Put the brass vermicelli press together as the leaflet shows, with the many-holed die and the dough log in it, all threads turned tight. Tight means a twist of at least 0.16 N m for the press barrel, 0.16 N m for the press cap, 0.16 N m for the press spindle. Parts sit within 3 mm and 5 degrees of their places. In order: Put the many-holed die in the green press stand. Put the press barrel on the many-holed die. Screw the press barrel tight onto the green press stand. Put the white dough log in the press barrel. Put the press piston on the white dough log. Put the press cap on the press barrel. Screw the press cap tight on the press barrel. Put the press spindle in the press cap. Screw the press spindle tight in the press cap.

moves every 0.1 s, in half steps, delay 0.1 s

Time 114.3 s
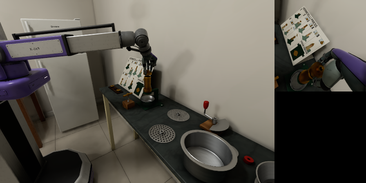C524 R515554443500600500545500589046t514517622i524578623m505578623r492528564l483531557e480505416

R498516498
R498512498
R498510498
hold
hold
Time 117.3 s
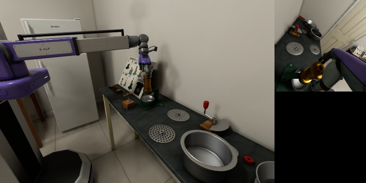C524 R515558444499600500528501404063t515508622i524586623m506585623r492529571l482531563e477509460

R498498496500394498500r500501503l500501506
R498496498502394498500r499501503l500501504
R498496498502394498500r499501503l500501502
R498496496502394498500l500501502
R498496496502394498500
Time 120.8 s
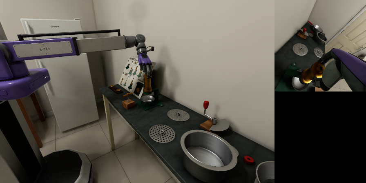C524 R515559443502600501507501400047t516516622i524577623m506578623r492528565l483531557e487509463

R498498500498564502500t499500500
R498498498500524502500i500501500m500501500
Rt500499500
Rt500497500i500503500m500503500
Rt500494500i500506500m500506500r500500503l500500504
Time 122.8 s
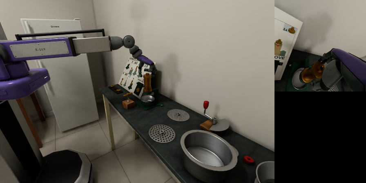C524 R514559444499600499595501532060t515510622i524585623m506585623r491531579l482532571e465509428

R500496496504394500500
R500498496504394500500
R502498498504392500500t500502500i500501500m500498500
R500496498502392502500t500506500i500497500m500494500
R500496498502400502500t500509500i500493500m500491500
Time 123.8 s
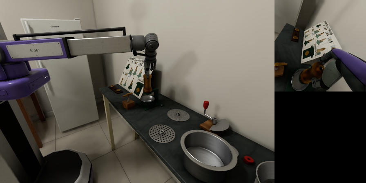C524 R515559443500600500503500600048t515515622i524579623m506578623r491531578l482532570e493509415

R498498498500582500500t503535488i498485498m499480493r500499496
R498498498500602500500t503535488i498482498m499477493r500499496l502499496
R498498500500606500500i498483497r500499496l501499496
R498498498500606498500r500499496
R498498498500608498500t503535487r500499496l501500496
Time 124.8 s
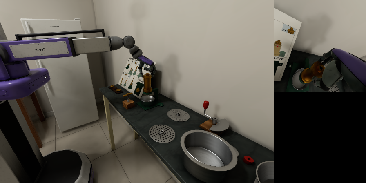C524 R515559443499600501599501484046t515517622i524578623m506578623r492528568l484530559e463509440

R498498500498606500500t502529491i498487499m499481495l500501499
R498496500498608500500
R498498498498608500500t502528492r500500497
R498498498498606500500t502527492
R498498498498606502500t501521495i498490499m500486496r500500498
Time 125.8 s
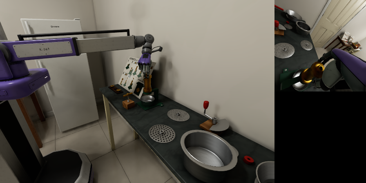C524 R515559443501600500470500405050t514515622i524580623m506580623r492528566l483531557e495509463

R498498498500490502500t501498500i500503500m500503500
R500498498500456500500t501493500i500506500m500506500r500500503l500500503
R500498498500418500500r499501506l500499506
R498498498500398500500t500496500i500503500m500503500l499500509
R498498498500394500500t500501500i499500500r500500505l500500505
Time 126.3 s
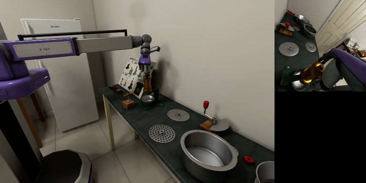C524 R515559444500600500509500400062t515508622i524586623m506585623r492529570l483530561e482509462

R498498498500392498500r500501503l500501503
R498496496502392498500r500501503l500501502
R498496496502394498500i500499500r500501503l500501502
R498496496502394498500r500501503l500501502
R498496498502394498500r499501503l500501505
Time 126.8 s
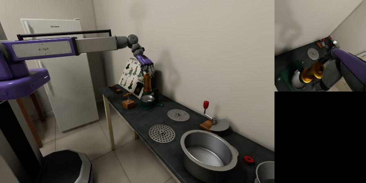C524 R515559444498600500591501458060t515510622i524585623m506585623r492530576l482531566e464509445

R498496496502394498500
R498496496502394498500
R500496496504394498500
R502496496504394498500
R502498496504394498500
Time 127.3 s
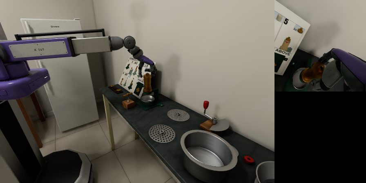C524 R515559444499600499587501550060t515510622i524585623m506585623r491531579l482532570e468509424

R500498498504394500500
R500496498502392502500t500502500i500501500m500498500
R500496498502392502500t500505500i500497500m500494500
R500496498502398502500t500508500i500494500m500491500
R500498498502434502500t500510500i500491500m500494500
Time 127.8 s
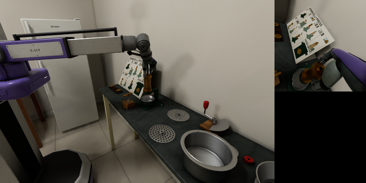C524 R515559443500600499511501599052t515514622i524582623m506580623r491531579l482532570e490509415

Rt500502500i500491499m500494499
R498498498502496500500t499504499i500502500r500500498
Rt500519496i499496500m500488497r501499496l501500497
Rt502533490i499489500m500482495l502499496
R498498498500522500500t502535489i499485499m500480494r500499496
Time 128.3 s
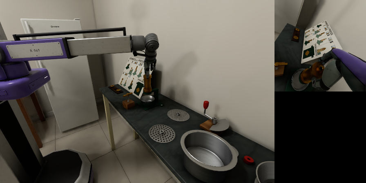C524 R515559443500600500500500600048t516516622i523579623m506578623r491531577l482532569e493509415

R498498500500564500500t502536488i499483498m500477493r500499496l501499496
R498498500500594500500r500499496l501499496
R498498498500606500500r500499496
R498498498500606500500t502531490i498488498m499481494r500499496l501500496
R498498498500606498500t502527492i498491498m499483495r500499496l501500497
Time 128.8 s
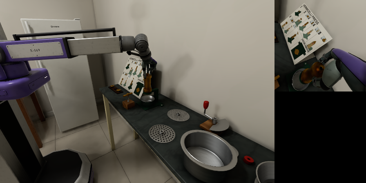C524 R515559443498600500570501572046t515517622i524577623m507578623r492529572l484530562e474509419

R498498498498606498500t502523494i498492499m499485496r500499496l501500497
R498498498498606498500m499484496r500499496l500500498
R498498498498606498500t502529491i499487499m500480494r500499496l500500498
R498498498498606498500t502531490i499485499m500479494r500500496
R498498498498606498500t502533488i498484498m500477493l500501499
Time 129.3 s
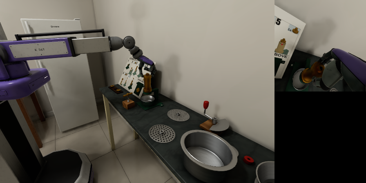C524 R515559443499600501600501495046t516517622i524579623m506579623r492528567l483530558e462509438

R498498498498608498500t502534488i498484498
R498498498498608500500r500501497
R498498498498608500500t502533489i498485498
R498498498498608502500
R498498498498608502500t502531490i498486499m499479494
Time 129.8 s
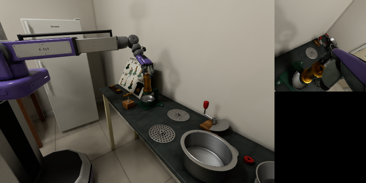C524 R515559444501600501544501410046t516517622i524578623m507578623r492529564l483531557e475509458

R498498498498608502500t500516496i499493499m499489497r500500499
R498498498498608502500t499500500i501500500m501500500r500500501
R498498498498584502500t500499500i500501500m500501500r500500501
R498496498500542502500r499500500
R498496498500510502500t501500500i499501500m500501500r500500499
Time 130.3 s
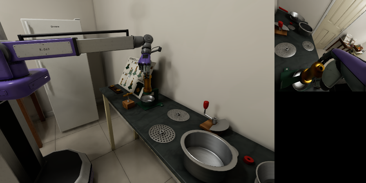C524 R515559444501600499471500404050t516515622i525580623m507580623r492529565l483531557e495509463

R498498498500498502500r500500499
R500498498500474502500t500496500i500504500m500505500r501500500
R500498498500434500500t499493500i500506500m500506500r499501506l499501504
R498498498500406500500t499494500i500505500r499501507l499500508
R496498496500396500500t499498500i500502500m500501500r499501505l499500510
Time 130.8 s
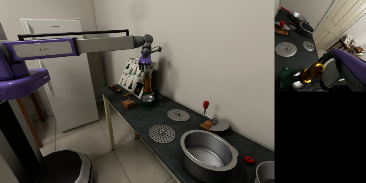C524 R515559444500600500500500400060t516510622i524585623m507585623r492529568l483532559e485509463

R498498496502394498500r500502507l500501507
R498496496502392498500i500499500r500501503
R498496498500394498500t500501500r500501503l500501502
R498496498500392498500r500501502l500501502
R498498496502392498500
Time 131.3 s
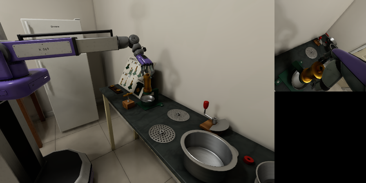C524 R515559444499600499586501450060t515510622i524585623m507585623r492531576l482532568e465509448

R498498496504392498500r500500502l500500503
R498496496504394498500
R500496496502394498500l500500501
R500496496502394498500l500500501
R500496498504394500500
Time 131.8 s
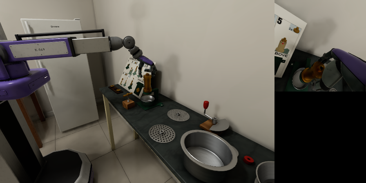C524 R515559444499600499595501532060t515510622i524585623m507585623r492531578l482532570e466509426

R500496498504392500500
R500498498504392500500
R500498496504394500500t500503500i500499500m500496500
R500498498502394502500t500507500i500495500m500492500
R502496498502416502500t500510500i500492500m500490500
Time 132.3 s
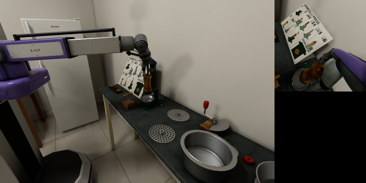C524 R515559443500600499528500596058t515511622i524584623m507584623r492531578l482532571e487509415

R502496498502456502500t500509500i500491500m500494500
Rt499498500i500503500m500498500
R496498498500502500500t500511498i499498500m499492498r500499497l501500498
R498498498500526500500t501525493i498490499m499484495r500499496l502499496
R498498498500564500500t503535488i498483498m499479493r500499496
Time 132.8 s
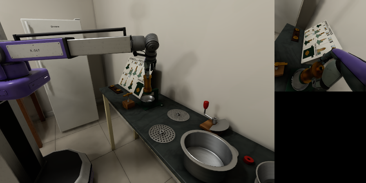C524 R515559443500600500503500600049t515516622i524580623m506578624r492531577l482532570e491509415

R498498498500594500500r500499496l502499496
R498498500500606500500t503536487i499482497m500476492r500499496l501499496
R498496500500606498500r500499496
R498496498500608498500r500499496l501499496
R496498498500606498500i498484498m500477493r500499496l501500496
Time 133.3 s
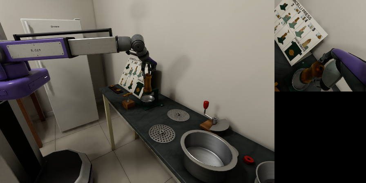C524 R515559443499600500577501564045t515517622i524578623m506577623r492529572l483531563e469509422

R496498498500606498500t503533489i498485498m500479493r500499496
R498498500498606498500t502530490i498486498m500480494r500499496l501500497
R498498500498606498500t502528492i498486499m499481495r500499496l500500498
R498496500498606498500t502526493i498488499r500500496
R498496498498608500500l500501499
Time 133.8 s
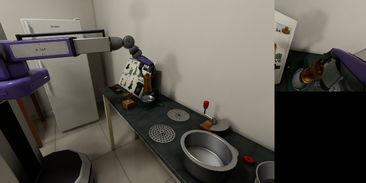C524 R515559443500600501594501466046t515517622i524578623m506578623r492528566l483530558e463510443

R498498498498606500500t502525493m500482495
R498498498498608500500r499501498
R498496498498606500500t502527493m500482495r499501498
R498496500498608502500t502530491i498486498m500480494
R498498498498608502500t501516497i499493500m500490498r500500499
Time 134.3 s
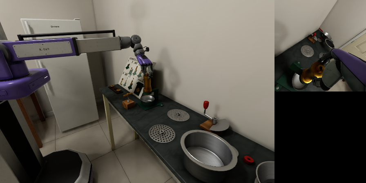C524 R515559443501600501535500406046t516517622i524578623m506578623r492529565l483531557e479509461

R498498498498606502500t500499500i500501500m499500500r500499500
R498496498498584502500m500501500
R500496498500542502500i500501500m500501500
R498496498500512502500t500500499i500501500m500501500
R498498498500502502500t501500500i500501500m500501500
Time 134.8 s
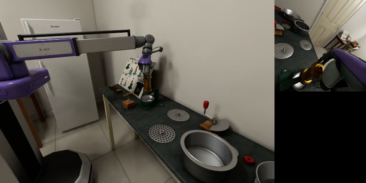C524 R515559443501600500470500405050t515514622i525580623m506580624r492528565l483531557e495509463

Rt500496500i500504500m500505500r500500501l500500501
R500498498t500493500i499506500m500506500r500500503l500500502
R500498498500498500500t500495500i499505500m500505499r499502507l500500509
R498498498500470500500t500498500i499501500m500502499l500500506
R498498498502428500500t500501500r500501505l499501509
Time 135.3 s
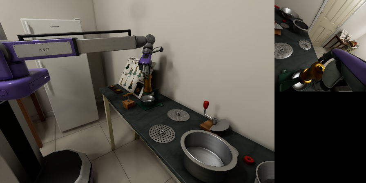C524 R515559443500600499472500404062t515508622i524586623m506585623r492529570l483531562e493510464

R498496498502402500500r500501503
R498496498500394500500r500501503l500501506
R498498498500392498500r500501503
R498498496500392498500r500501503
R496498496502392498500l500501502
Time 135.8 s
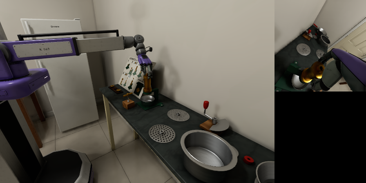C524 R515559444499600500556501417060t515510622i524585623m506585623r492531577l482532569e471510455

R496496498502392498500
R498496496502392498500
R498496496502394496500
R498498496502394498500
R500498496504394498500
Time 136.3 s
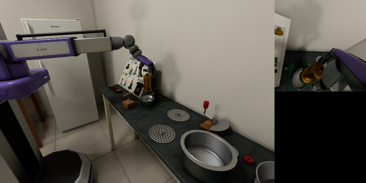C524 R515559444499600499600501498060t515510622i524585623m506585623r492531578l482532570e463510434

R502496496504394500500
R500496496504394500500
R500496498504392500500
R500498498504392500500i500502500m500499500
R500498498502392500500t500504500i500499500m500496500
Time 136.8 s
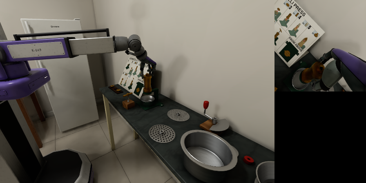C524 R515559444500600499551501586061t515510622i524585623m506585623r492531578l482532570e479509417

R500498498502394500500t500507500i500495500m500492500
R500496498502424502500t500510500i500491500m500490500
Rt499509500i500492499m500495500
Rt499496500i500493500m500501500
R498498498500502502500t499507499i500502500m500495499r500500498l501500499
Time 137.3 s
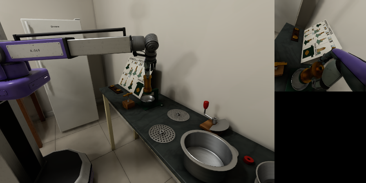C524 R515559443500600500501500600049t516515622i524579623m506579623r492531578l482532570e493509415

R498498498500532500500t501522495i499495500m500487497r500499496l501499496
R498498498500572500500t503536489i499488499m500480494l502499496
R496498498500598500500i498485499r500499496l502499496
R498498498500606498500t504536487i499482497m499477493r500499496l502500496
R498498500500606498500r500499496l501499496
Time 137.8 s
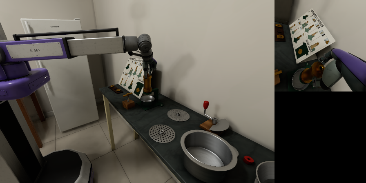C524 R515559443499600500559501581046t516517622i524578623m506578623r492530574l483531565e477509417

R498498500500606498500r500499496l501499496
R498498500500608498500i498484498r500499496l501499496
R496498500500606498500t503534488r500499496
R496498500498606498500t503532489i498485498m500479494r500499496l500500497
R498498500498606498500t502531490i498485498r500499496
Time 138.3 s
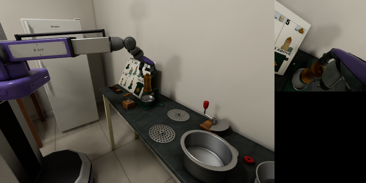C524 R515559443499600501600501500046t516518622i524578623m505578623r492529569l484530559e462510434

R498498500498608498500t502530490m500479494r500500496
R498498498498606500500i499486498l500501499
R498498498498608500500t502529491m500480494r500500497
R498498498498608500500
R498498498498608500500
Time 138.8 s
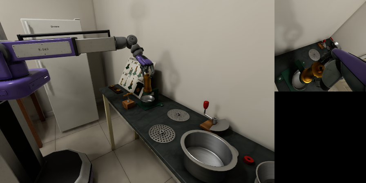C524 R515559443501600501565501424046t515517622i524578623m506578623r492528565l483531557e471510455

R498498498498608502500
R498498498498606502500t506528492i497488499r499501498
R498498498498606502500t509527492m499481495
R500496498500578502500t514525493i496489499
R502496498500536502500t518523494m499484496
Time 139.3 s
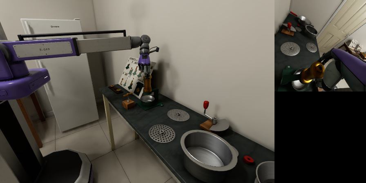C524 R514560443501600500474500403043t505519621i525578623m506576623r492529564l483531557e494510463

Rt520522495i497490499m499485496
Rt521520495m500487496
Rt520519496i498491499m500489497
Rt512513498i498494499m500493498r500500499
R506498497t498504499i500498500m500498500r500500499l501500500
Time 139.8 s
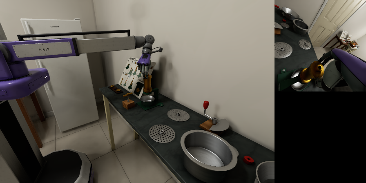C524 R514559444500600499470499405046t514516622i524578623m506576623r492529564l483531557e495510464

Rt492502499i501500500m500499500r499500500l500500499
Rt493501499i501500500m500499500r499500500l499500500
Rt496501499i500501500m501500499r499500500l500500501
Rt498500499r501500500l500500501
Rt499497499i500504500m501502499r501500500
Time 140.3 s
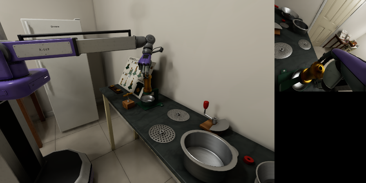C524 R515559443500600499469500405048t507516621i524580623m505579623r491529564l482531556e496510463

Rt503493500i500506500m501506500r500500503l501499504
Rt506490501i500508500m501509500r500501506l500500505
Rt507494501i500505500l500501507
Rt505499501i500501500m500503500l500501505
Rt503502500r500501503l500501508
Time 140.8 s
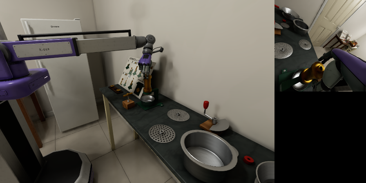C524 R515559443500600500470500405066t512507621i524588623m507587623r492530570l482531562e495510463

Rr499501503
Rr499501503l500501505
R498498498500468500500t501500500r499501503l500501503
R498496498500422500500r500501503
R496494498500394500500
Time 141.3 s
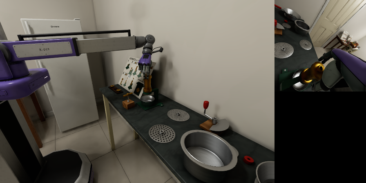C524 R515560444500600500485500401063t514509621i524587623m506587623r491531576l481532569e489510463

R498494496500384498500r500500502l501500501
R498496496502384498500l501500501
R498496496502384498500
R498494498502384498500
R498492498500384498500t500498500i500502500m500501500
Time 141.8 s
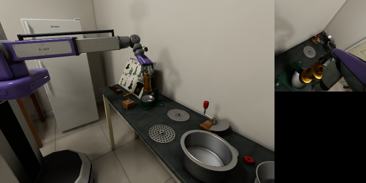C524 R515559444499600500577501436063t515508622i524587623m506587623r491531578l482532570e466509449

R498482496502416496500t500495500i500505499m500505500
R497468494502456496500t500492500i500508498m500508500
R489452495502476498500t500490500i500509498m500510500
R479440494502474500500
R459446490502470500500
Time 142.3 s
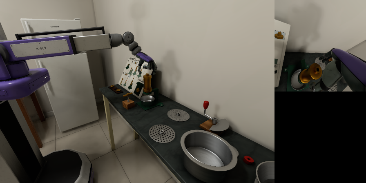C524 R513550443500600500599500489083t515498622i524597621m506597623r491531578l482532570e460502437

R438460486500468500500
R420486484500466500500
R412514482502466500500
R416542482502468500500
R424562483500468502500
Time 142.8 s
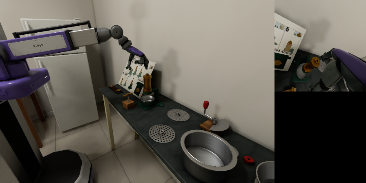C524 R494549440501600500598499519086t515497622i524598621m506598623r491531578l482532570e442502427

R437578488500466502500
R451586489500466502500
R465584491500468502500
R477580494500468500500
R490564497500468500500
